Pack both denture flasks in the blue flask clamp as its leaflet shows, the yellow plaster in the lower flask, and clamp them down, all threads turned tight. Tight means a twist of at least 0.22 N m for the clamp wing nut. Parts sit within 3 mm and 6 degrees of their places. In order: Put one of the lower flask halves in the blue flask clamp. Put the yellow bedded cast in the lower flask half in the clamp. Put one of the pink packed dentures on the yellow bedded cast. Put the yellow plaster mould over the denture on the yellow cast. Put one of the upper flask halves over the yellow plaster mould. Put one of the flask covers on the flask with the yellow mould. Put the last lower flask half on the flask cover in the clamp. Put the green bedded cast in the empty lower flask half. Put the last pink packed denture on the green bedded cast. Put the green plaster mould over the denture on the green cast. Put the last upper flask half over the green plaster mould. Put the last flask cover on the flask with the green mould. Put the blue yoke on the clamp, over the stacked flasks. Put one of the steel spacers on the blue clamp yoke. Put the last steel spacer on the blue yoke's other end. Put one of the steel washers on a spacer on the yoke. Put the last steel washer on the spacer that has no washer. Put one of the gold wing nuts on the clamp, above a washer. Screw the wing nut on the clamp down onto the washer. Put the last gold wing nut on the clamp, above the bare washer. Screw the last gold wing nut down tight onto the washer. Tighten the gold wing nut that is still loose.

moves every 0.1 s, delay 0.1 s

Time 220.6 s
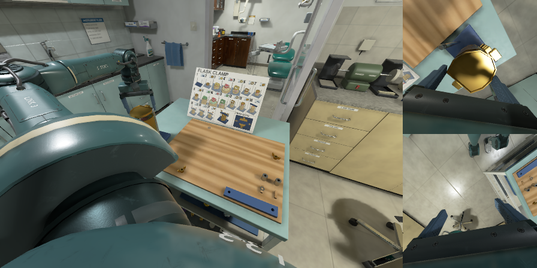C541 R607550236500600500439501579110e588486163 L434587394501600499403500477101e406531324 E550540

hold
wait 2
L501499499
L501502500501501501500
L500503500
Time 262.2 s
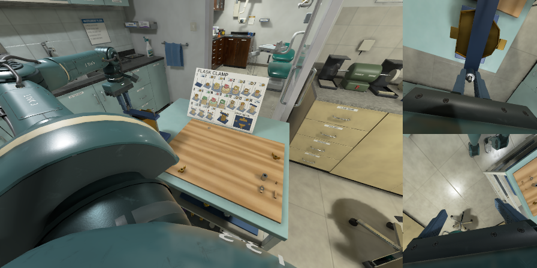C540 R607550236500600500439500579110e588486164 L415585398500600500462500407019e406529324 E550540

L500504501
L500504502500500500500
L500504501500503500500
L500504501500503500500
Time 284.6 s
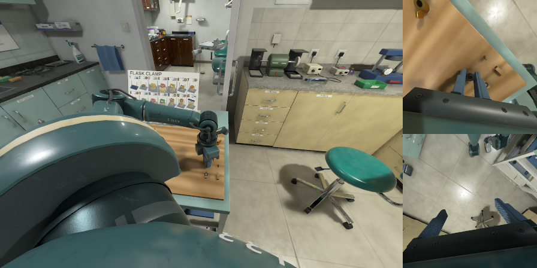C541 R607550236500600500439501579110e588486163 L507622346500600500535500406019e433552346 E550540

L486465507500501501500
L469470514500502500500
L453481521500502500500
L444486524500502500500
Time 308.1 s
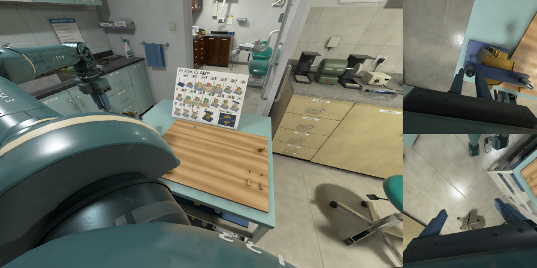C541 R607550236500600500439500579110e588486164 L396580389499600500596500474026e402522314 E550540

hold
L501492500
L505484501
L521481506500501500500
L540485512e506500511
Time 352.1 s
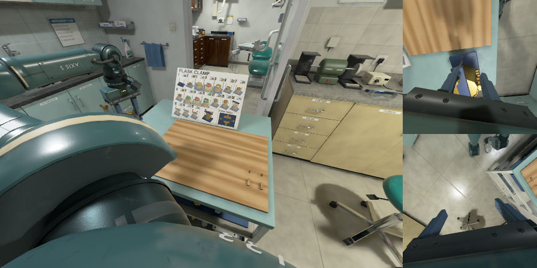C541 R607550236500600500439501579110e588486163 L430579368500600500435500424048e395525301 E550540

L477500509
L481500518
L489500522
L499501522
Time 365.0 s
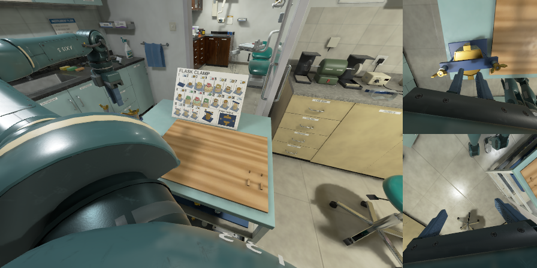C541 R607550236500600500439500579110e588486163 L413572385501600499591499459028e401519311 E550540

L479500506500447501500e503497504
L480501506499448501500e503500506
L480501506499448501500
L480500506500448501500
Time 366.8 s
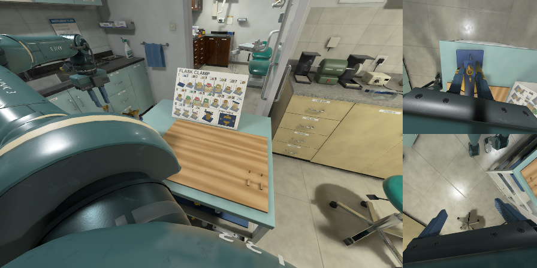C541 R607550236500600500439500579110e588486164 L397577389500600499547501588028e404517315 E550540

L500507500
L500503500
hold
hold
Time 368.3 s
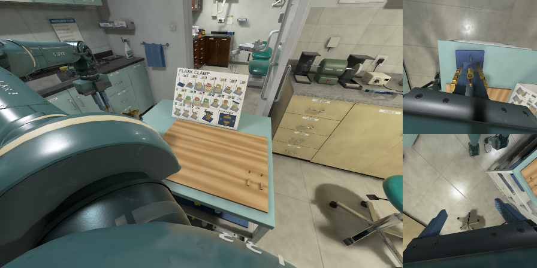C541 R607550236500600500439500579110e588486163 L397580389500600499554501584015e403518315 E550540

L500500500500544499500
L500500500500544499500
L500500500500544500500
L500500500501545500500e497506500
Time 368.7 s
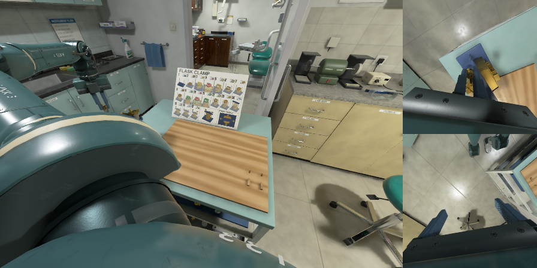C541 R607550236500600500439500579110e588486163 L397580389500600499594500535015e403520315 E550540

L500500500500545499500
L500500500500545499500
L500500500500545500500
L501500500500545500500
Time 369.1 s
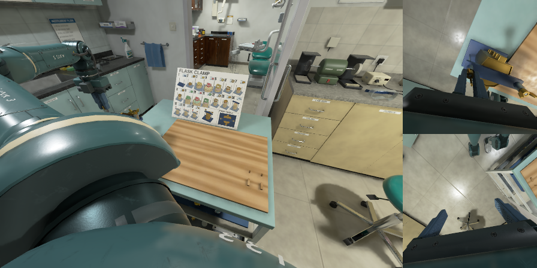C541 R607550236500600500439501579110e588486163 L396580389500600499596500471015e402522314 E550540

L501500500500545499500e498506500
L501500500500544499500
L501500500500544499500
L501500500500545499500
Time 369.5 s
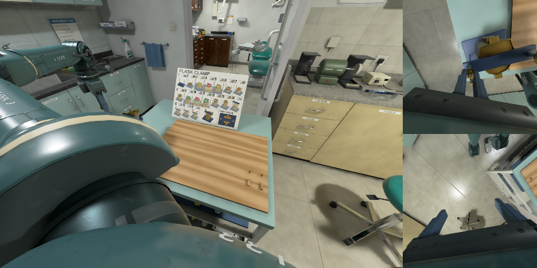C541 R607550236500600500439501579110e588486164 L397580389500600499566499425015e402523314 E550540

L501500500500546499500
L501500500500545499500e499506500
L501500500500545499500
L501500500500545499500
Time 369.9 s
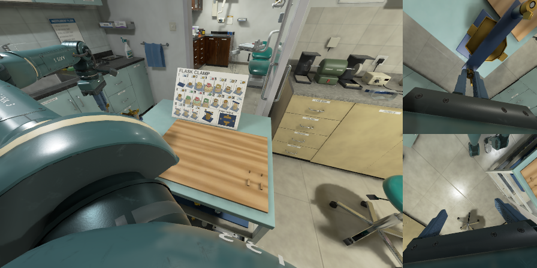C541 R607550236500600500439500579110e588486163 L396580389500600499499499400015e401525314 E550540

L501500499500545499500
L501500499500545500500
L501500499500546500500e498506500
L500500500500500500500
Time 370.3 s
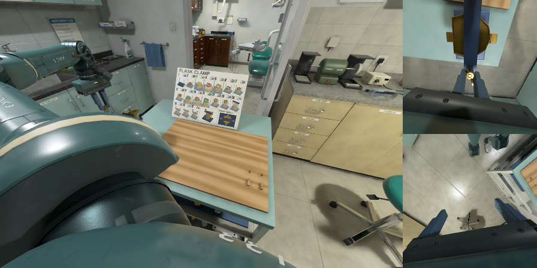C541 R607550236500600500439500579110e588486163 L396580389500600500449500414020e401525314 E550540

hold
hold
hold
hold
L500500500500504500512
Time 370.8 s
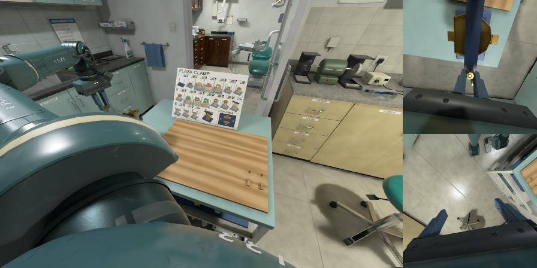C541 R607550236500600500439501579110e588486164 L397580389500600500458500409016e401526314 E550540

hold
hold
hold
hold
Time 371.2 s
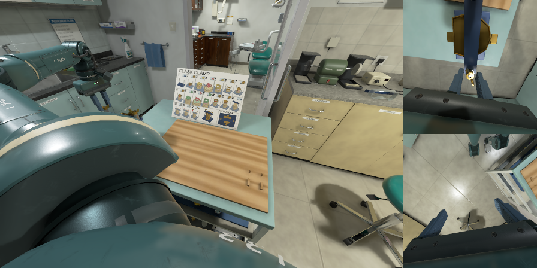C541 R607550236500600500439501579110e588486164 L397580389500600500456500410028e401526314 E550540

hold
L500492499
L501482498
L504469493
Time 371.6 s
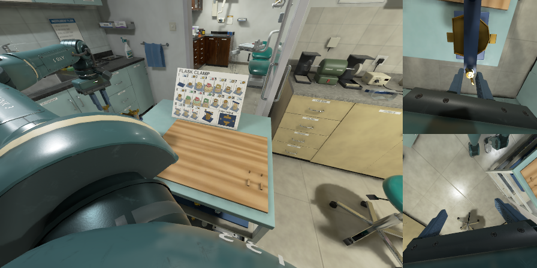C541 R607550236500600500439501579110e588486163 L397576388500600500455500411028e401525314 E550540

L509460485
L516461473
L523468464
L526475458
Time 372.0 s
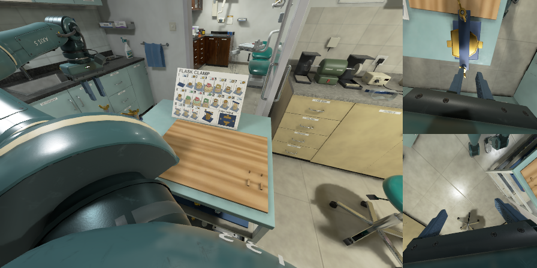C541 R607550236500600500439501579110e588486164 L401562380500600500455500411028e399521308 E550540

L527480456
L525484460
L520487467
L513492479
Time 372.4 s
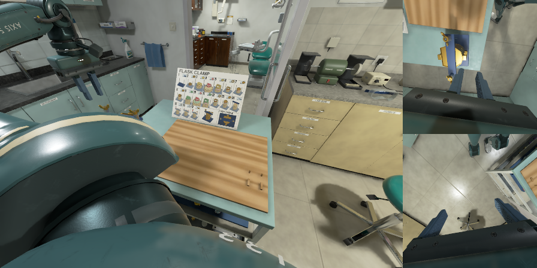C541 R607550236500600500439501579110e588486164 L412553361499600500455500411028e395516291 E550540

L507496489
L504499496
hold
hold
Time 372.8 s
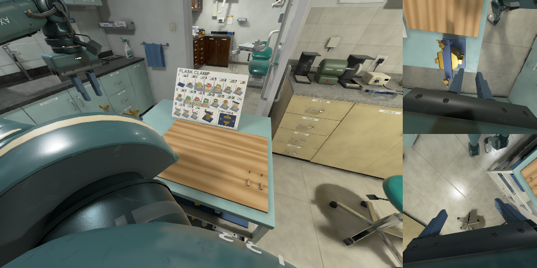C541 R607550236500600500439501579110e588486164 L414552359500600500455500411028e395515288 E550540

hold
hold
hold
hold
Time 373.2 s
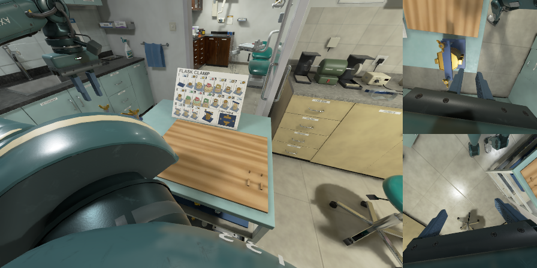C541 R607550236500600500439501579110e588486164 L414552359500600500455500411028e395515288 E550540

hold
hold
hold
hold
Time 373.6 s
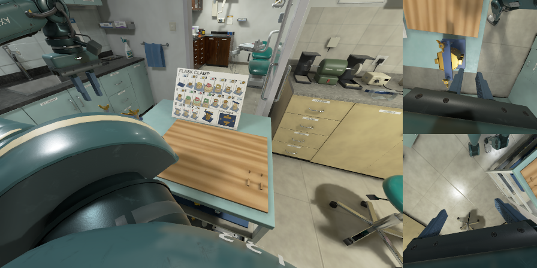C541 R607550236500600500439500579110e588486164 L414552359500600500455500411028e395515288 E550540

done
